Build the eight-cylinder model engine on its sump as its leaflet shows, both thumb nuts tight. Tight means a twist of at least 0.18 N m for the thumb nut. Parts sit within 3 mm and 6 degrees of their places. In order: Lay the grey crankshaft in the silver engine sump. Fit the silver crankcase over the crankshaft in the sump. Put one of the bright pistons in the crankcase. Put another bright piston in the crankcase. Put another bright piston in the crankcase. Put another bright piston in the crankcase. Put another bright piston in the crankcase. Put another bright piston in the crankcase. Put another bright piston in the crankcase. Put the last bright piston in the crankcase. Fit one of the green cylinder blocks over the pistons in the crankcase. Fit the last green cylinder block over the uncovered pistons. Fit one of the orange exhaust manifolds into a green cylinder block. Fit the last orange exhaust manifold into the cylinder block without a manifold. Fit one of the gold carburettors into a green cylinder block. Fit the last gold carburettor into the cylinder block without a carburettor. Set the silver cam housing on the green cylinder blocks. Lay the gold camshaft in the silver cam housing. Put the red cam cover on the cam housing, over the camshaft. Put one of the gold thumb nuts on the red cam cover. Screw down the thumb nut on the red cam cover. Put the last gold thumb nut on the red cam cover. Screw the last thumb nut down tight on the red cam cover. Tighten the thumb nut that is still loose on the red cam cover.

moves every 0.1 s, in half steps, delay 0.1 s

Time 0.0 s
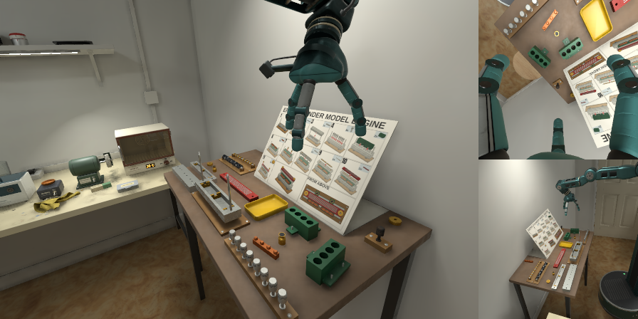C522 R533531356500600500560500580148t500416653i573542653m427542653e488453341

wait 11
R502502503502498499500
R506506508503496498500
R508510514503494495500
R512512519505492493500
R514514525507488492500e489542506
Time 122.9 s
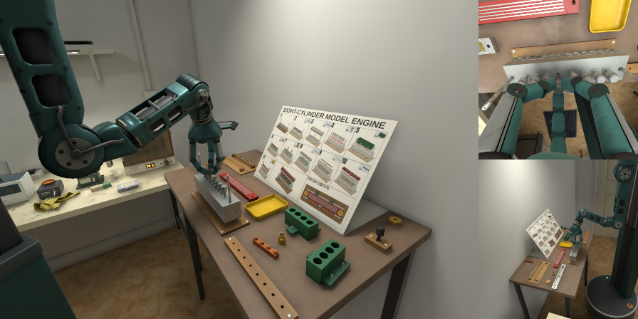C522 R471568402499600498490498401010t500488652i512507652m487507652e422528343

R502506504491500506500
R501506502
R501508502
R500510500
R499510498
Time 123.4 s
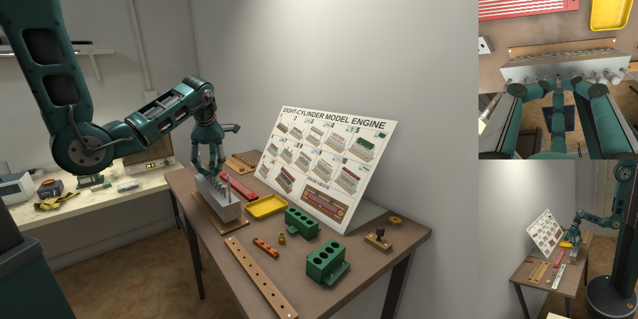C522 R471570402496600494490493401010t500488652i512507652m487507652e425528345

hold
hold
hold
hold
R498500501
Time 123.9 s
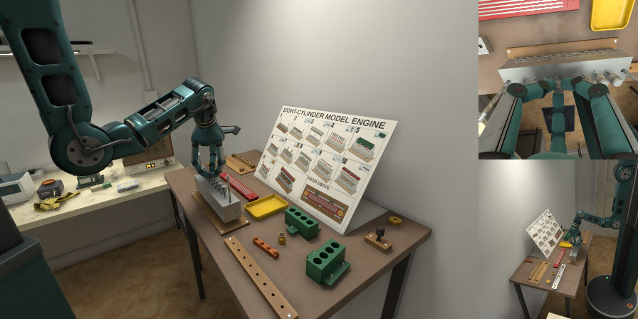C522 R471571402496600494490494401010t500488652i512507652m487507652e424528345

Rt500504499i494497497m506497497
Rt500501500i499500500m501500500
R500500500t500499500i501500500m499500500
Rt500498500i501501500m499501500
Rt500498499i502501499m498501499
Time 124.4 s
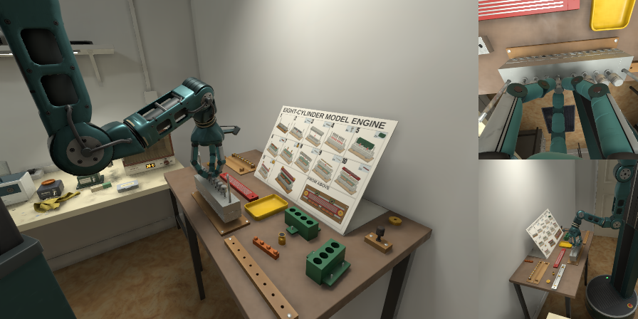C522 R471571402496600494490494401013t500486652i513508653m486508652e424528345

Rt500497499i502501499
Ri502501500m498501500
Rt500498500i502501500m499500500
Rt500498501m500500501
hold
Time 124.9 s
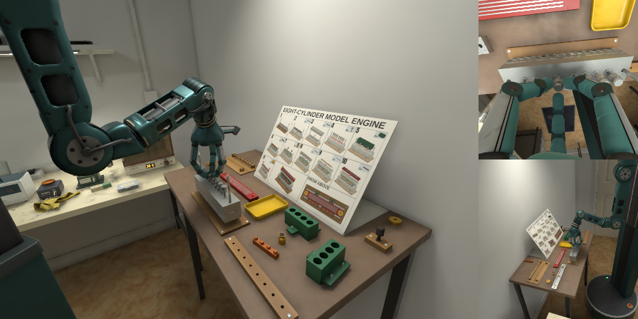C522 R471571402496600494490494401019t500483652i515509652m484509652e424528345

hold
R500480500t500493500i506503500m495503500
R502456499t500488500i510506500m490506500
R509426494t500484500i514508500m485508500
R515408485500502500500t500483500i516509500m484509500
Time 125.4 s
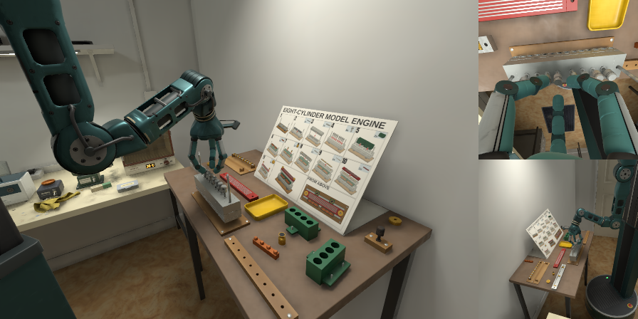C522 R471565402496600494490494401035t500473652i522513652m478513652e425528346

R533408469500504500500t500485500i514508500m486508500
R549426452500506500500
R571456430500510500500m495503500
R586486413500512500500
R593514404501512497500
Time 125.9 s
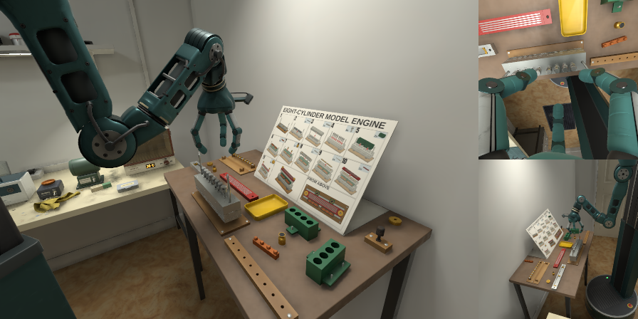C522 R483547390497600496485495401071t500456652i538522652m462522653e434527351

R596534401501512497500
R596550402501512497500
R595560405501512497500
R592568408501512497500
R590574409500512496500
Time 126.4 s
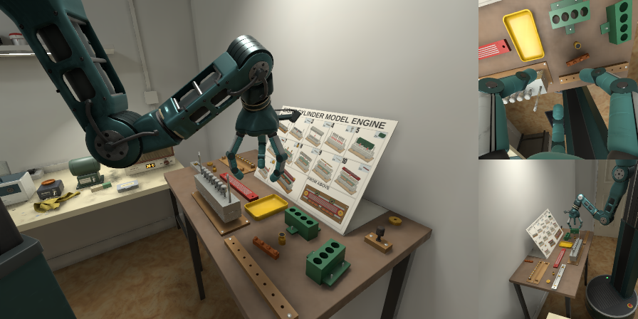C522 R508558366497600498474498403072t500456652i538522652m462522653e443526347

R589578410500512496500
R587580413500512496500
R580576420500510496500
R571570430500508496500
R552554448498506496500
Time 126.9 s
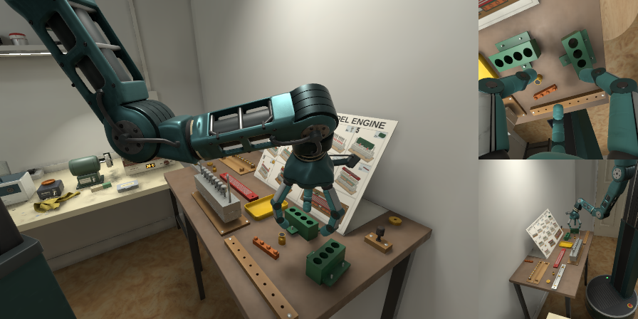C522 R529577344499600500465500406072t500456652i538522652m462522653e457521340

R536538466499506498500
R517520484
hold
hold
hold
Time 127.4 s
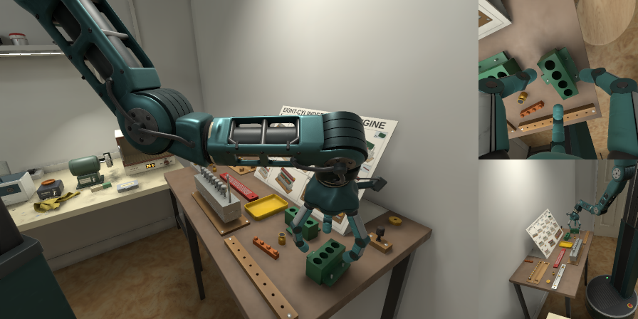C522 R536584337500600500462500408072t500456652i538522652m462522653e465517336

hold
R500516500
R499532503499498498500
R499538503
R498532501
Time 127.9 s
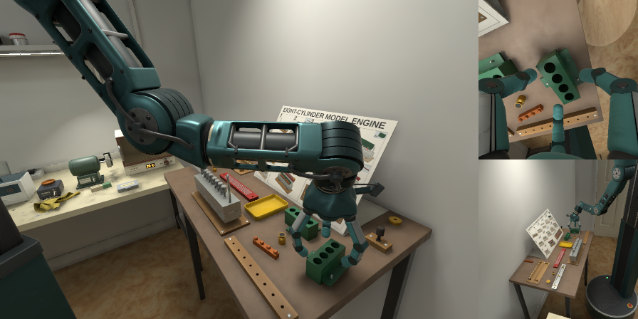C522 R535588338500600500462500407072t500456652i538522652m462522653e465517336

R500520500
hold
hold
hold
Rt500506500i496497500m505497500
Rt500511500i491495500m510494500
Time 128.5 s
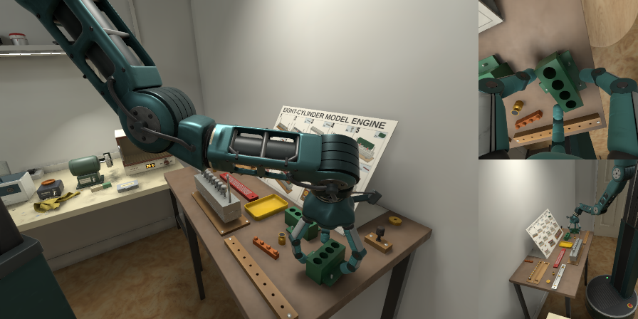C522 R535592338500600500462500407071t500456652i538522652m462522653e466517336

Rt500512500i490494500m511494500
Rt500512500i490494500m511494500
Rt500501500m506496500
Rt500501499i498499499m503498498
Rt500504497i493496496m506496496
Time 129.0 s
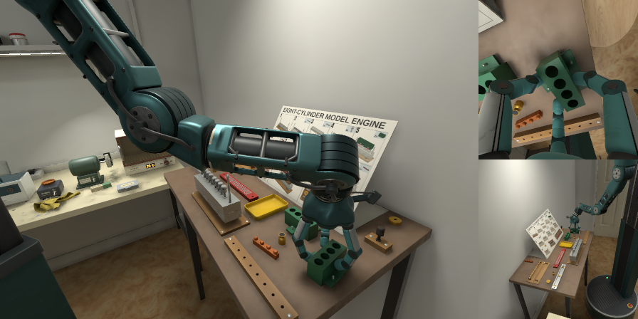C522 R535592338501600500462500407047t500468653i528516653m473515653e466517336

Rt500508497i490494496m510494495
hold
Rt500508498i488493496m509495497
hold
hold
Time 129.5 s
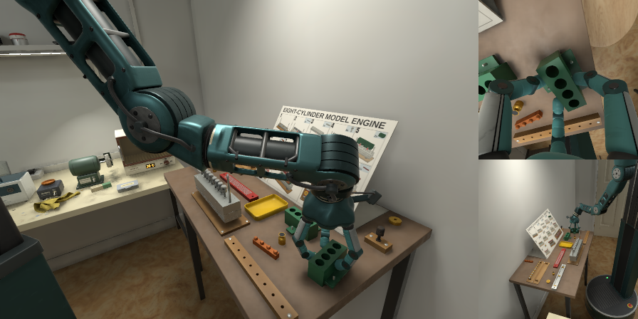C522 R535592338500600500462500407040t500473651i528516652m478513650e466517336

hold
R499480498
R498464501500498500500
R494456507500484500500
R485456515501468502500
R477454522500446500500
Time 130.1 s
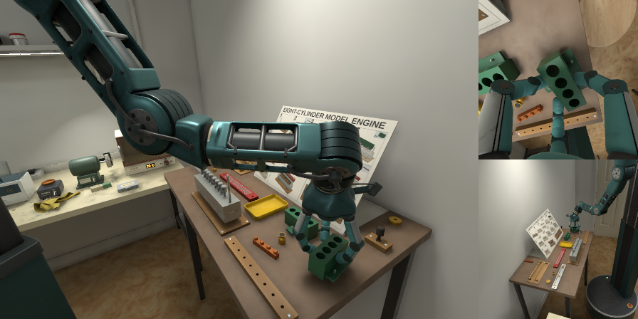C522 R535586338501600500466500406039t500474650i529517652m478513650e465517336

R468454528499430498500
R462452533496424491500
R459450536494426481500
R457452537492436460500
R454452536490446444500
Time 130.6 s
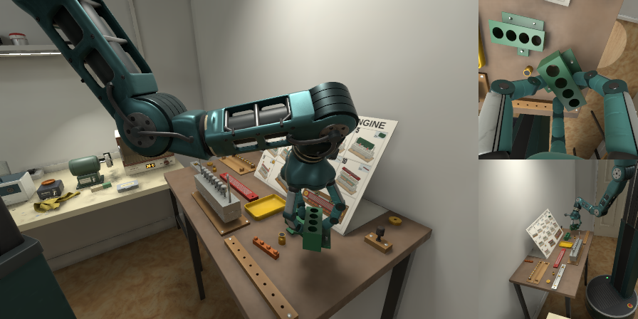C522 R527574345508600499523497403039t500474650i529517652m478513650e461520339

R452454535484448440500
R454454536478442442500
R460460534473434449500
R465464531466430453500
R470468527458428461500
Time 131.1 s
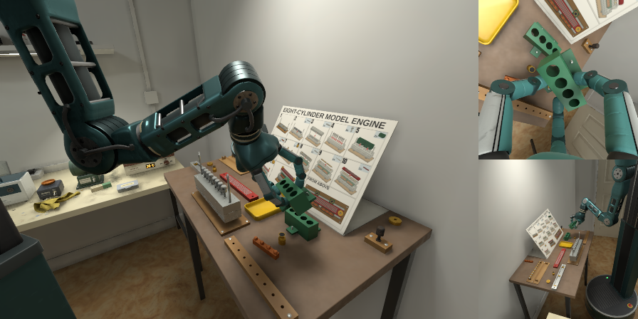C522 R517562354555584502559462429039t500474650i529517652m478513650e433528344

R469470525453428465500
R470474523449426469500
R472476522444428473500
R476476521440428479500
R478478520437430483500
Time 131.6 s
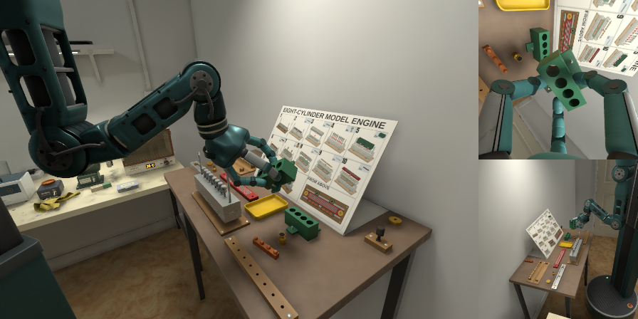C522 R510555361574567513567426497039t500474650i529517652m478512650e419528344

R480478519434430486500
R480480519432432487500
R480480521431434489500
R479478522429436495500
R477478522428438497500
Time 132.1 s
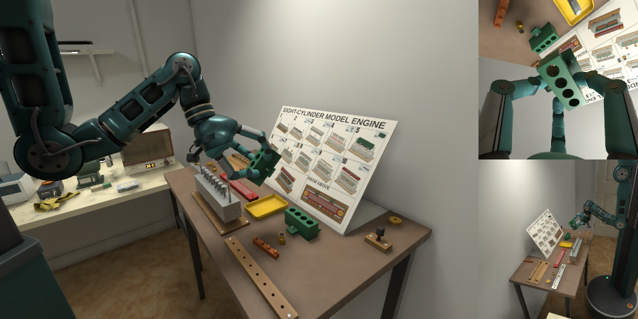C522 R505550366571567519535442573039t500474650i529517652m479512650e416528341

R475478523428438499500
R473478528430438503500
R470476532431438506500
R463476537436436513500
R458476541444436521500
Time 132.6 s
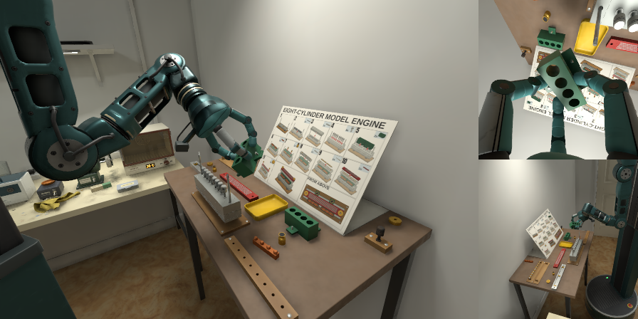C522 R498544373561578510484499599039t500475650i529517652m479512650e420528340

R454484545454434530500
R452496546464434538500
R455516544476436547500
R461538542482442551500
R472560531485458549500
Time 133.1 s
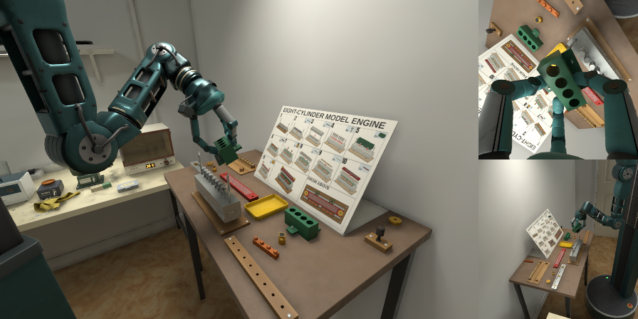C522 R485543384532595506429520568039t500475650i529517652m479512650e425528346

R482572520488478544500
R489568511492492529500
R496552506495498515500
R498528501
hold
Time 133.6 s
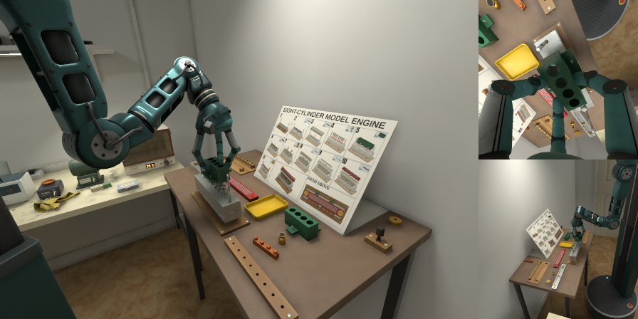C522 R480559389500600500414500551039t500475650i529517652m479512650e428528350

hold
hold
R500500500
R503502501499500503500
R504504505495500504500
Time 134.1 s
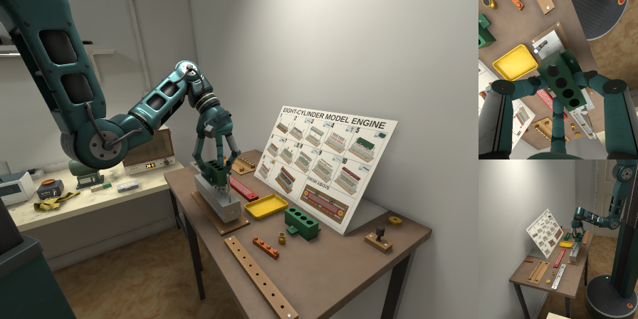C522 R480561389500600500414500551039t500475650i529517652m479512650e428528350

R506506504495502504500
R503508503
R501508502
R500508500
R499508498
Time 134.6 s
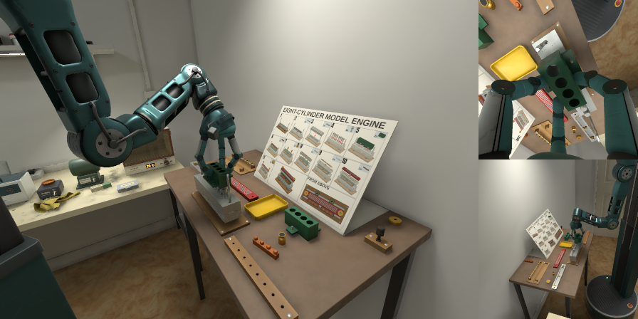C522 R481563390497600497414499552039t500475650i529517652m479512650e429528351

R499508498
R500506500
hold
R500500500
hold
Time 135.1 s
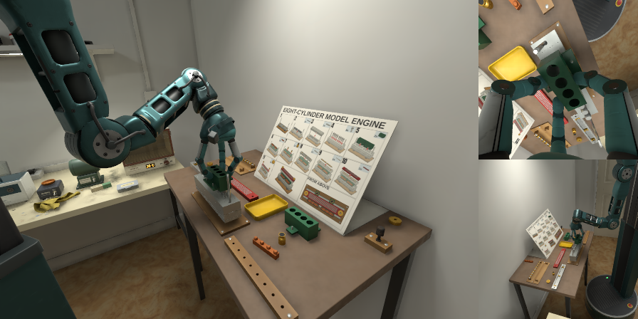C522 R481565390497600498414499552039t500475650i529517652m479512650e429528351

hold
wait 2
R500510500t500503499i488493496m505497498
R500524500t500501500i490494497m503498499
R500530500i491495497m502499499
R500528500501500502500t500499500i492495498m501499500
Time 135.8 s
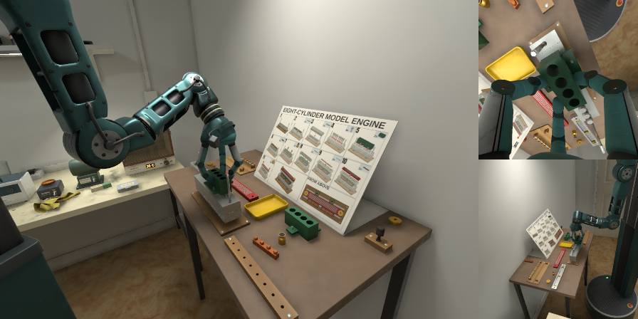C522 R481568390497600498414499552040t500474651i529517652m479512650e429528350

R500518500i493496498
Rm501499500
hold
Rm501500500
Ri495497498
Ri498499500
Rt500499500i501500500m499500500
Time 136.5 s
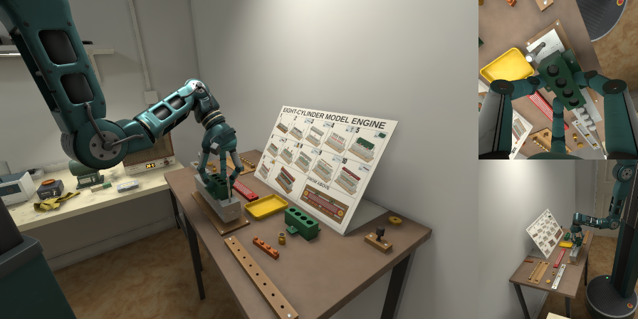C522 R481572390497600498414498552041t500473651i529517653m477513651e428528350

Rt500498500i501501500
Rt500497500i501501500m498501500
Rt500497500i502501500m497501500
Rt500495500i504502499m493504500
Rt500494501i503502500m493504501
Rt500495501i501500500m494503501
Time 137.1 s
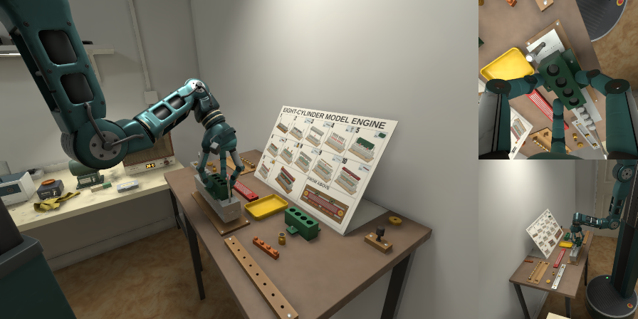C522 R481571390497600498414498552052t500468651i533519653m473516651e428528350

Rt500496501
hold
Ri499499500m499501501
Rm499501500
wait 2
R500482500t500494501i505503500m495503500
R500460500t500493500i506503499m494504500
R504432498502500495500t500494500
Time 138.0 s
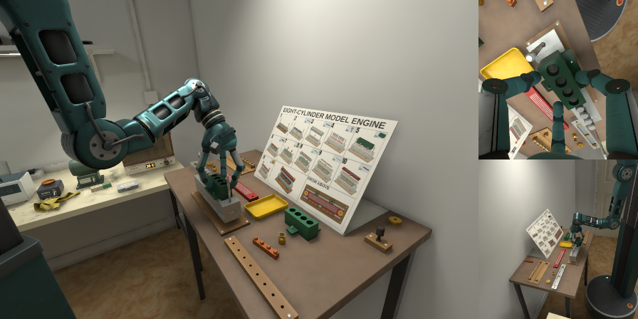C522 R481570390497600498414498552060t500462652i533519653m467519652e428528350

R512416493503502492500i503502500
R529418486505508485500
R547438477506518483500
R569470468505532487500
R586500461504546494500
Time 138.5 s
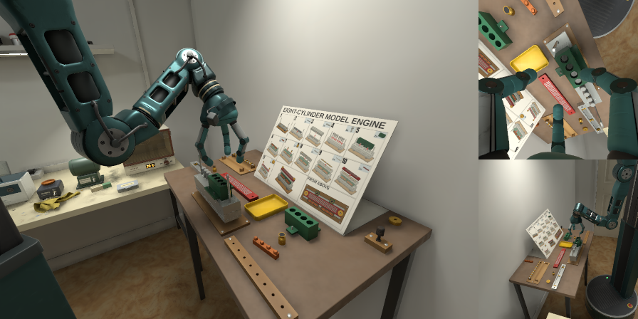C522 R486552387506600501418504557072t500456652i539523653m462522652e431527353

R593526458503556501500
R594544460502560504500
R590556461501560508500
R586564461502560510500
R580572463500558511500
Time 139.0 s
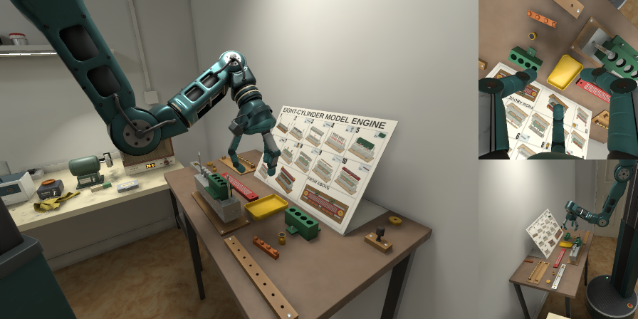C522 R509559377506600501453502588072t500456652i539523653m462522652e445524359

R577576466499556507500
R568576470499548503500
R557572475500538500500
R538560482499524498500
R521544489499514498500
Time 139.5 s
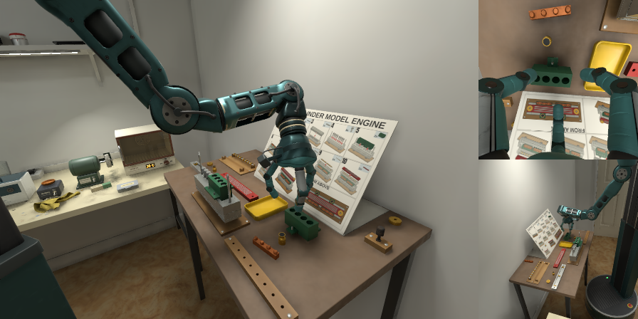C522 R527578369499600500496500600072t500456652i539523653m462522652e466516362

R507526495
hold
hold
hold
R498516501
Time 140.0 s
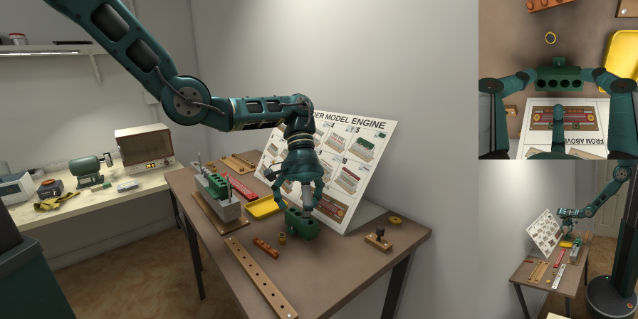C522 R530584367500600500502500600072t500456652i539523653m462522652e470513362

R497532503
R499538503
R501530502
R500518500
hold
